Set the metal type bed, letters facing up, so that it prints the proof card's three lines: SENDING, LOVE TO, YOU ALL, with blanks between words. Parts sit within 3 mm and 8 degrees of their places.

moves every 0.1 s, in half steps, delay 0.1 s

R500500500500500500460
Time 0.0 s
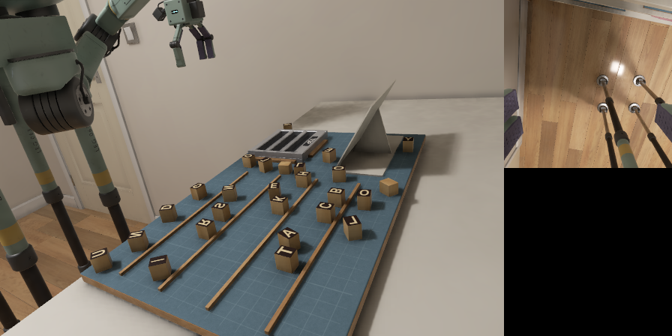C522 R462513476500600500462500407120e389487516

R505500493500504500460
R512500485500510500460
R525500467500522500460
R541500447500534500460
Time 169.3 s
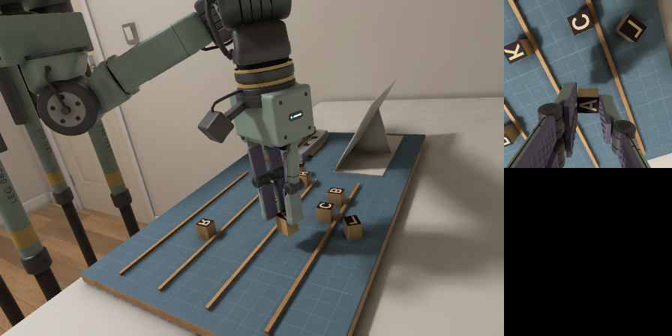C522 R501548344501600499556499417021e488490433

R504486576502558501500
R506500600502576501500e489520592
R507502613502588501500e480524606
R507502624502596501500e474534612
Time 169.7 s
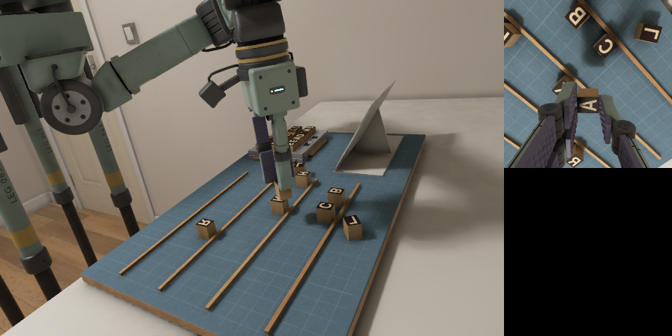C522 R502545361501600499514499401021e487491447

R507502626502600501500e466540609
R506502624504598501500e460540602
R507502626504598501500e448526600
R508502629504600501500e436512598
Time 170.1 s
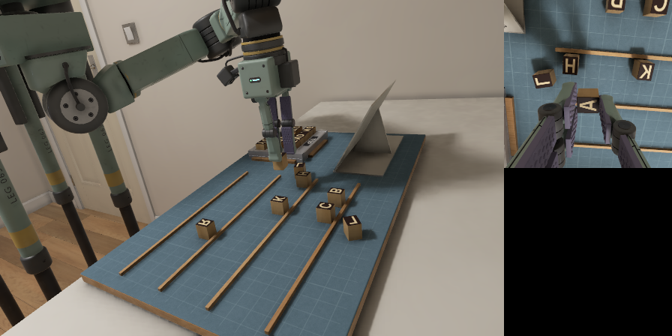C522 R504545388501600499445500417021e480499471

R507502624502598501500e426498592
R507504626502600501500e421504586
R507502624502598501500e425514575
R507502626502598501500e422510567
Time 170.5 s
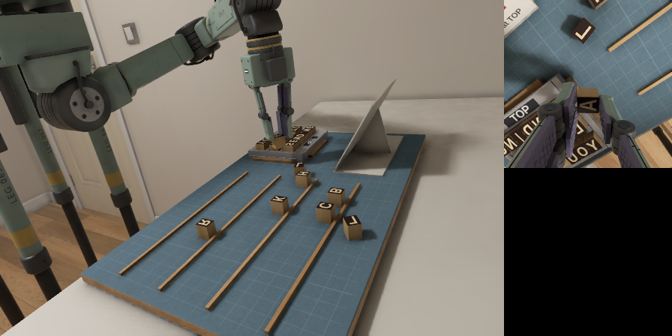C522 R505546414500600499404500473021e464501491

R508500622502596501500e423508559
R507502609502586501500e428494546
R505502589502570501500e437478532
R502500563503550499500e453470519
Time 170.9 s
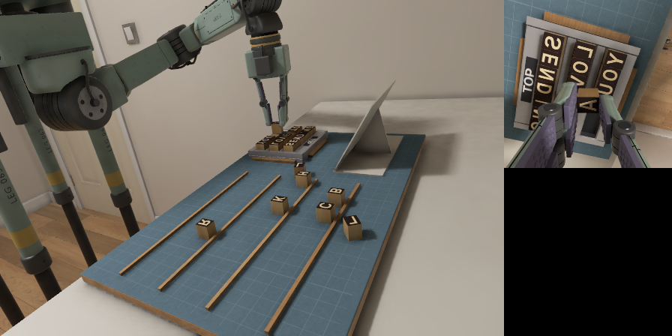C522 R506546438499600499407500536021e448503503

R501500537501532498500e473484509
R501500515
R502500505500504500500
hold
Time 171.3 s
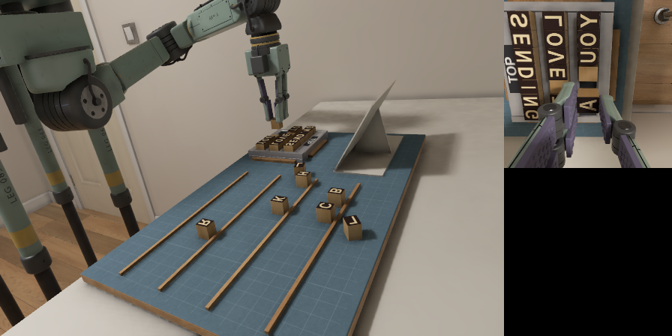C522 R507546445500600499416500554021e441500506

hold
R498514499
R498526499
R500528500
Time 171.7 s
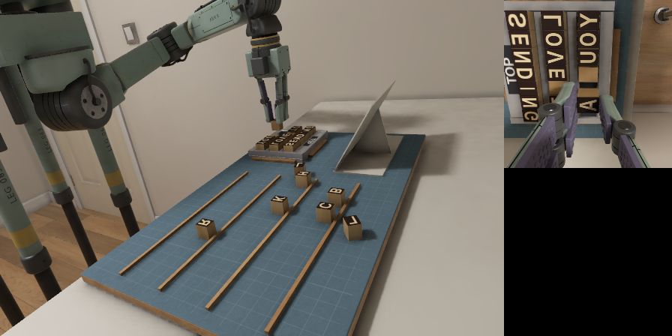C522 R507548445500600500416500554021e441500506

R501522498
R499518497
R497514497
R496510494
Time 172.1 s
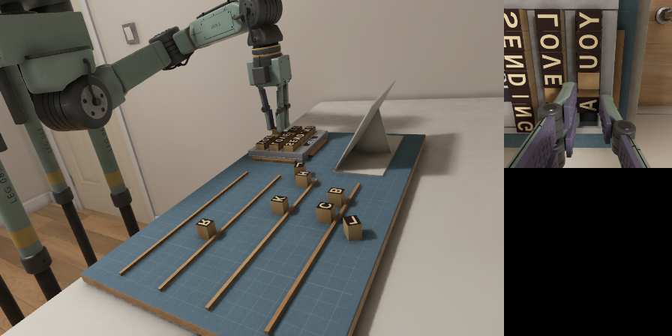C522 R506552445500600500416500554021e442503507

R496506492
R498500495e501490496
Re499488497
hold
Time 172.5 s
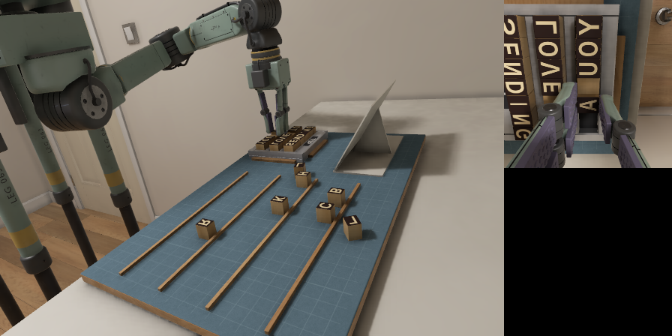C522 R506553444500600500416500554021e442503507

R500500500
R500500500500500500510
R500500500500500500504
hold
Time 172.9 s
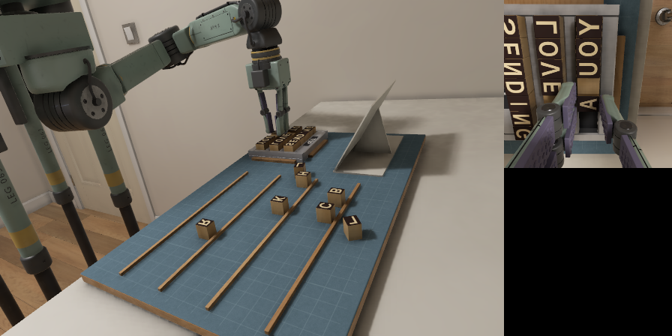C522 R506553444500600500416500554026e442502507

hold
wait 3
R500488500
R501478498502498501505
R503482486500492500500
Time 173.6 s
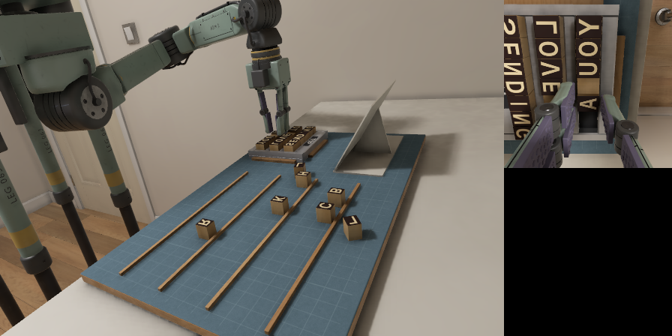C522 R506553444500600500416500554026e442502507

R505494470500482500500
R507500445500466500500
R513502418500448500500e555472461
R517502389500430500500e573462442
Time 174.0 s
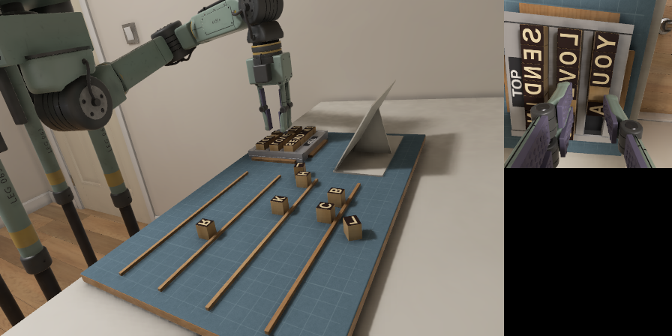C522 R507550438500600500409500542031e446499504

R522502372500420500500e584458422
R523502362500414500500
R522500359501412498500e590490405
R522500359499410497500
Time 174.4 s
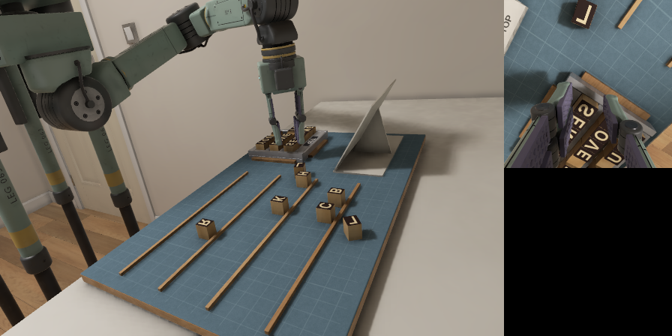C522 R511551412499600501401499488031e463491488

R522502359499410497500
R523502363498412499500e569510389
R522502359498412499500
R523504363499412497500
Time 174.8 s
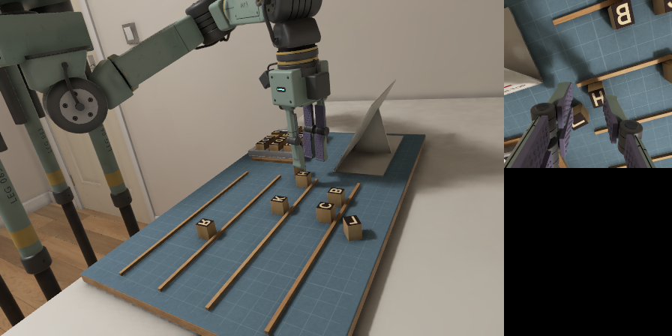C522 R516551383499600501428500431031e480491465

R523502363499414497500
R521500380499424497500e521492384
R516502404499438497500e512494404
R512500432499454497500e505496434
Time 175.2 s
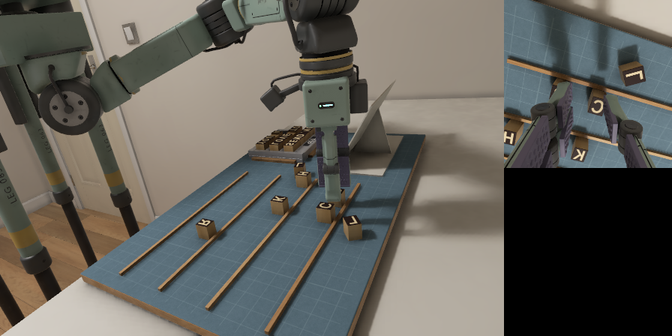C522 R520551355499600501480501402031e488491439

R508500460499474497500
R506500483498488499500
R503500497498496499500
hold
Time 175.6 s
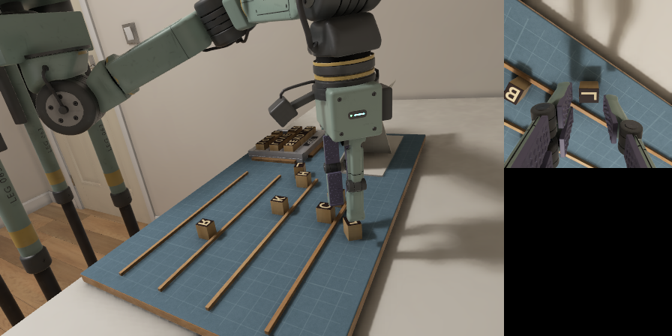C522 R522551345499600501503501400031e489491428

hold
R500512500
R501522498
R501524498
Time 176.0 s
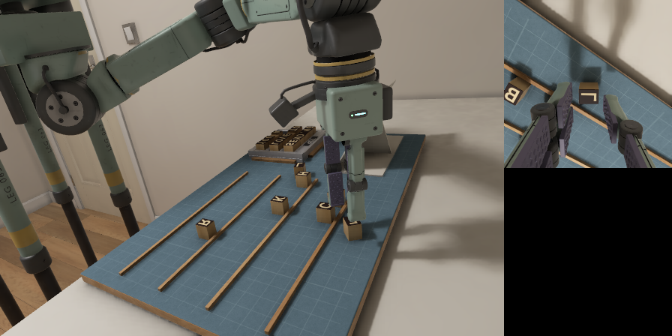C522 R522552345500600500503500400031e489491429

R500518500
hold
hold
R500500500
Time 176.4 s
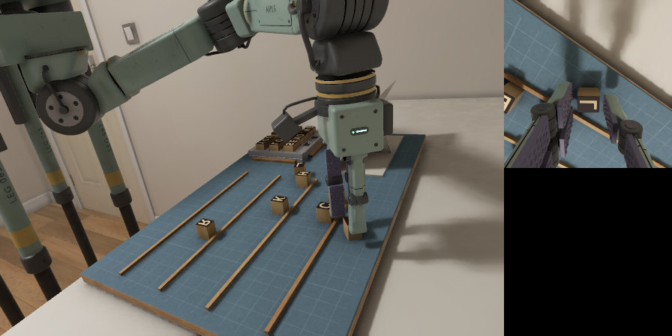C522 R522556345500600500503500400031e490493429

R500500500501500498483
hold
hold
hold
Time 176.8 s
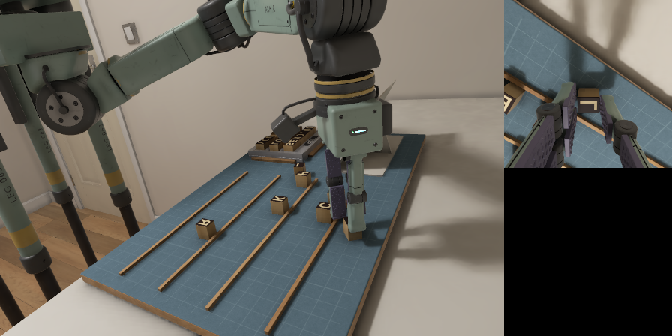C522 R522556345501600500503500400023e490493429

hold
hold
hold
hold
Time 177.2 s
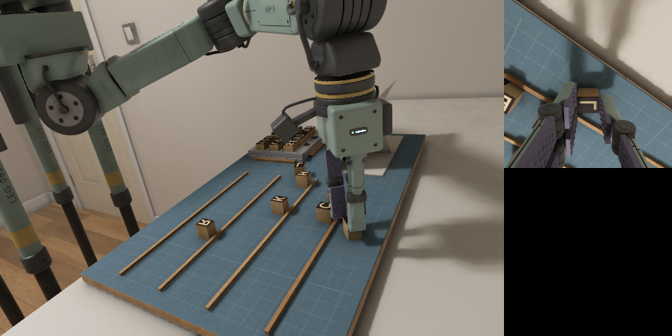C522 R522556345501600500503500400021e490493429

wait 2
R500484500
R499466502500502500500
R498448510500508500500e490474509
R497448525499514502500e487472523
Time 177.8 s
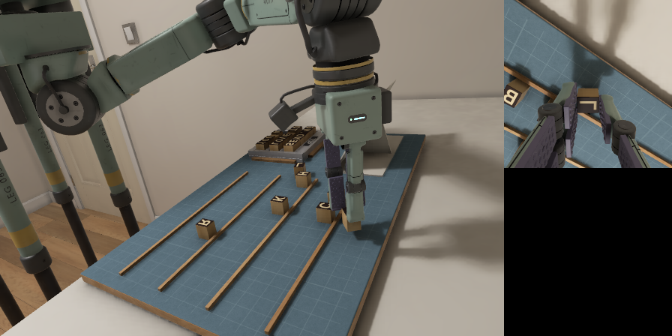C522 R522551345501600500502500400021e489492429

R494464551499530502500e490482550
R491486576500544500500e491496576
R488498602500560500500e487504600
R485502616501570503500e479512609
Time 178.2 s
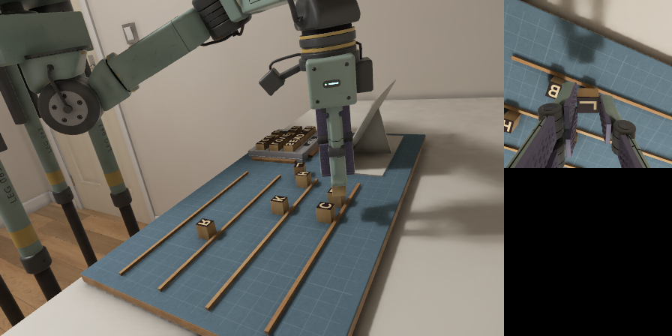C522 R521545357501600499477500403021e487488439

R486502625501574503500e471516613
R485504627501576503500e463520612
R484502630502578501500e457526610
R483502626502576501500e451528603
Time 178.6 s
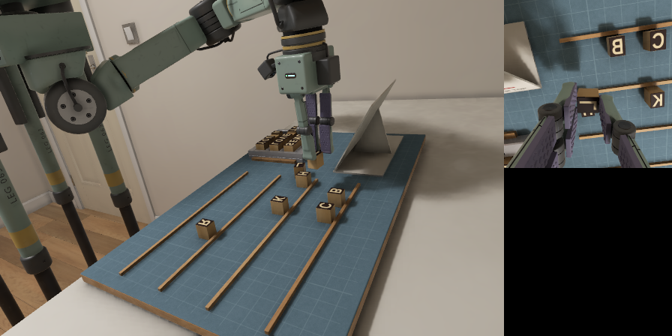C522 R517545384501600499429500429021e481491463

R483502628502576501500e444530599
R484504629501578503500e437532594
R485504627501576503500
R484504629502578501500
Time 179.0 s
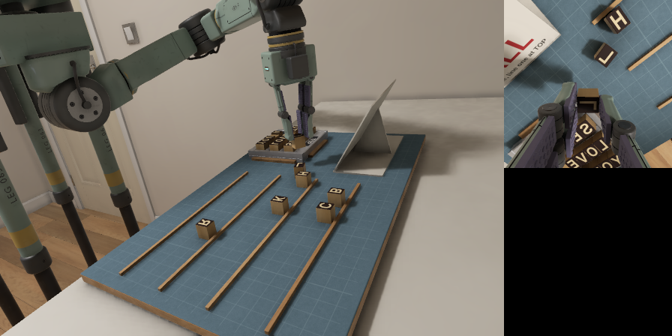C522 R514546410500600499402500478021e469497485

R483502626502576501500e421512571
R485502622502574501500e415498562
R487500610502566501500e421496552
R488502589499554502500e433490537
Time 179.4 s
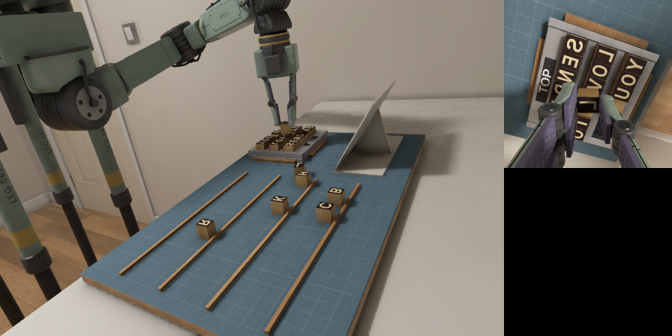C522 R510546437500600499405500531021e452501501

R492502563502538501500e454486521
R496500541502524501500e471498515
R498500516500512500500e492502504
hold
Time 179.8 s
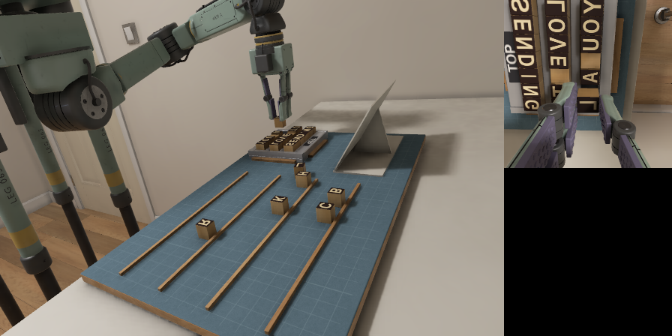C522 R509546448500600499415500553021e442501506

hold
hold
R500512500
R498524499503500499500
R498526499
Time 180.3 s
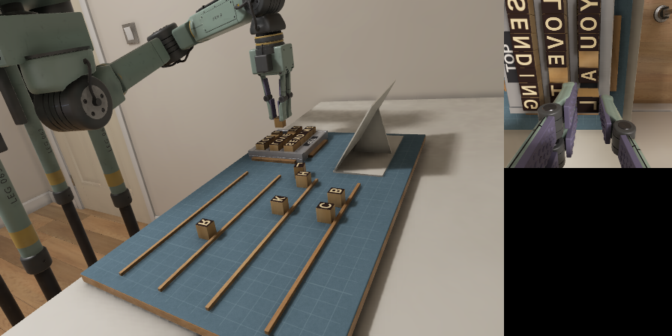C522 R509547449500600499416500554021e441501507

R501522498
R501518498
R499514497
R499508497
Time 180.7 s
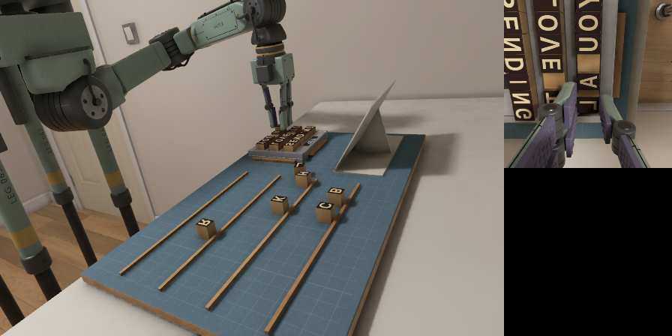C522 R509552448500600500416500554021e442503507

R499504497
hold
hold
hold
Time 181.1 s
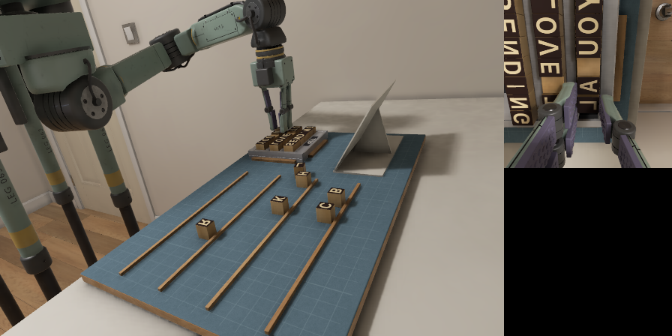C522 R508553448500600500416500554021e442504507

R498500499500500500510
R498500499500500500504
R500500500
hold
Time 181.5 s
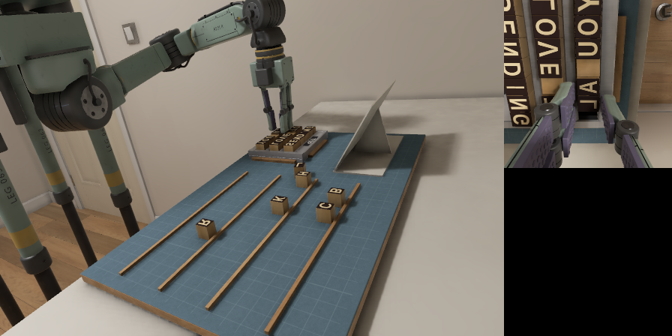C522 R508553448500600500416500554026e442504507

hold
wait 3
R500484500
R501472498500502500505
R500474487500510500500e507484494
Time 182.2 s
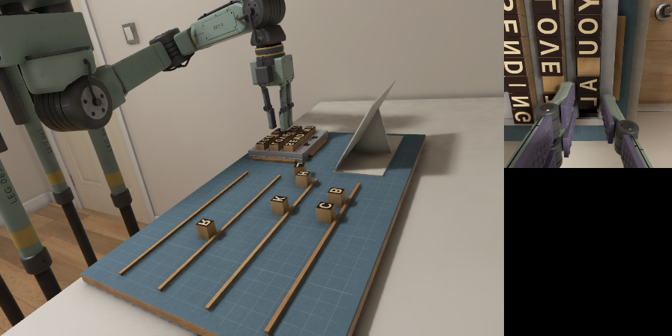C522 R508552448500600500416500554026e442504507

R502484473500520500500e517488489
R504494448500538500500e535496481
R507502424499556502500e555508471
R508506396499574502500e574508457
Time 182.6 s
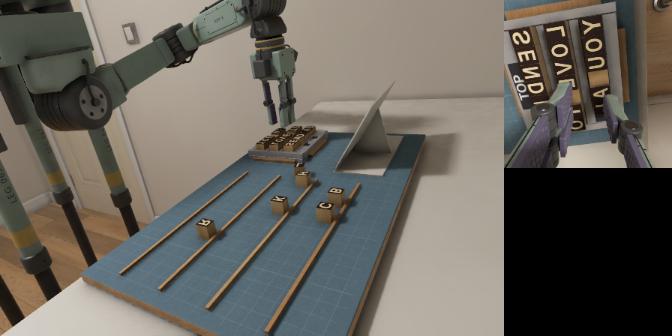C522 R509548440500600500429500570031e446501505

R510506380500588500500e585508442
R509508371498596499500e590512431
R510508376498592499500e586514423
R510508386498582499500e575514425
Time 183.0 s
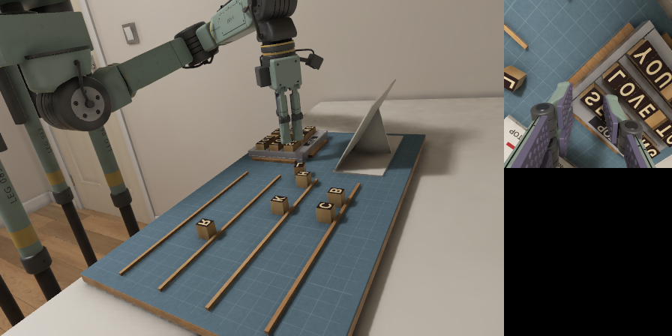C522 R511549418499600500477500597031e463503493

R507506407498568499500e558512434
R505504436498548499500e536504456
R503502463499530497500e521504472
R502500482499514497500e509504488
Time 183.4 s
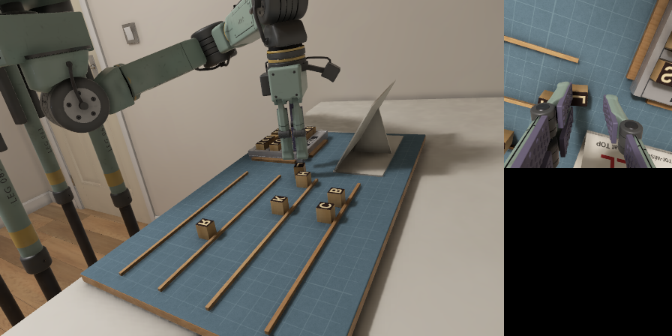C522 R512551398499600500529500596031e476505479

hold
hold
hold
R500508500
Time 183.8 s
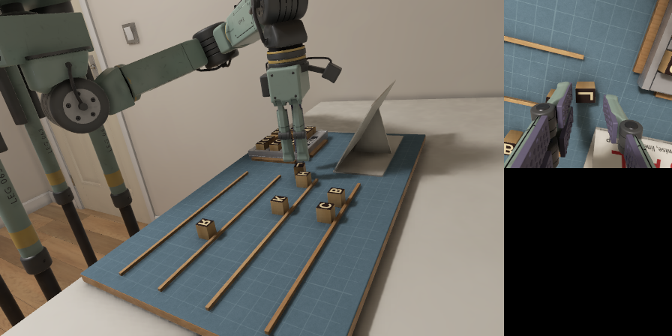C522 R512551396500600500532500595031e477506478

R500514500
R499516502
R499514502
R500516500
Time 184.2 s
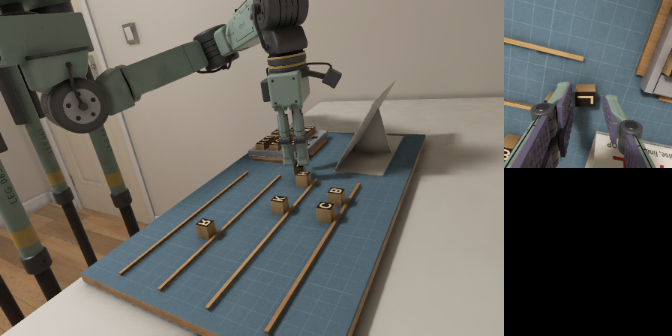C522 R512553396500600500532500595031e477507478

R500516500
R500510500
hold
hold
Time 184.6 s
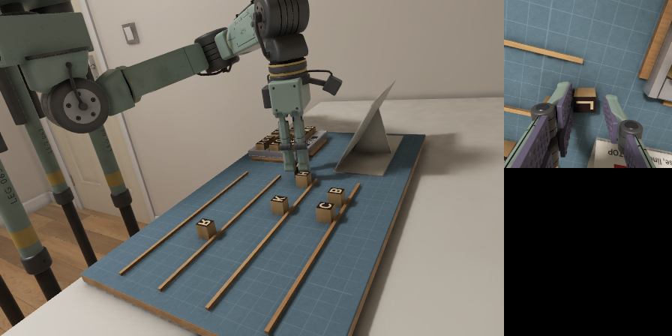C522 R512556396500600500532500595031e477509478

R500500500499500502483
hold
hold
hold
hold
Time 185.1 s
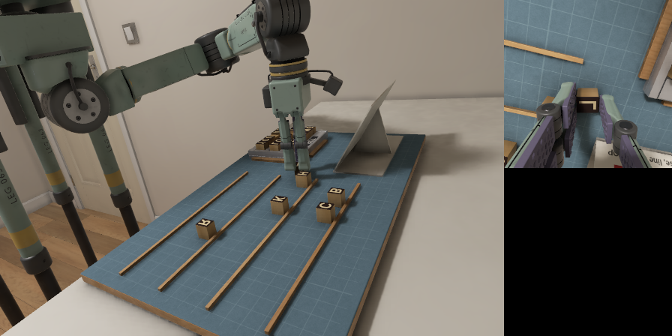C522 R512556396499600499532501595022e477509478

hold
hold
hold
hold
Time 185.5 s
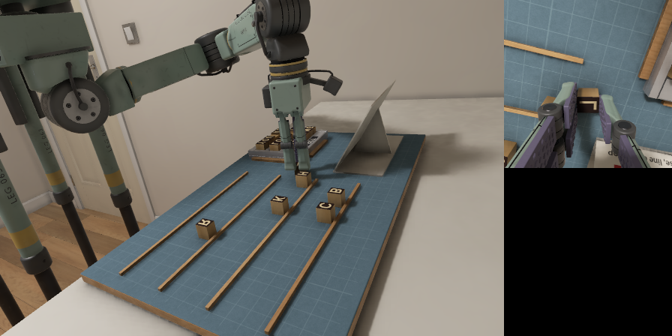C522 R512556396499600499532501595021e477509478

hold
R500484500501500498490
R499464502501498498500e500478496
R500448513502492501500e492466504
R500448530501480503500e477448517
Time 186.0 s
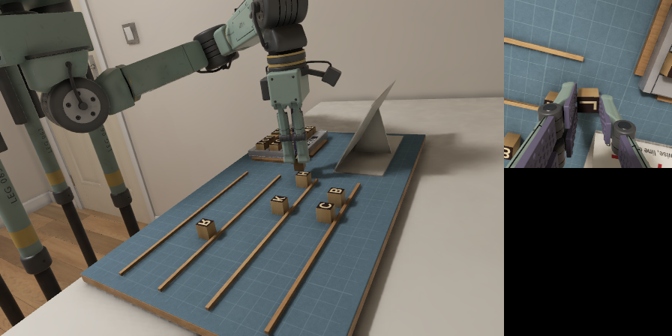C522 R512551397500600500531500595021e477507478

R498464557500462500500e453442540
R497486582500444500500e440462559
R498498610500426500500e426482573
R498502632500410500500e414490577
